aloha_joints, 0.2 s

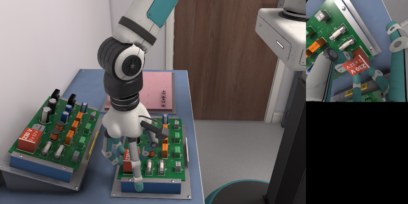R joints -36 52 87 -4 43 39, 540 338 68, -1 -7 -100, 100 0 -1, 36, tips 0 -27 147, 89 -29 145, 15 21 146, -15 21 147, -90 -29 145. Torso joints 816. Base. Camera 455 846 516, 5 -86 -51, -100 -5 -1
[-0.633, 0.915, 1.522, -0.071, 0.750, 0.687, 0.23, 0.000, -0.027, 0.147, 0.089, -0.029, 0.145, 0.015, 0.021, 0.146, -0.015, 0.021, 0.147, -0.090, -0.029, 0.145, 0.816, 0.000, 0.000, 0.000]

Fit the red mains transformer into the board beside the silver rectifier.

[-0.632, 0.920, 1.518, -0.072, 0.750, 0.686, 0.13, 0.000, -0.012, 0.140, 0.089, -0.029, 0.145, 0.013, 0.009, 0.141, -0.013, 0.008, 0.141, -0.089, -0.029, 0.145, 0.816, 0.000, 0.000, 0.000]
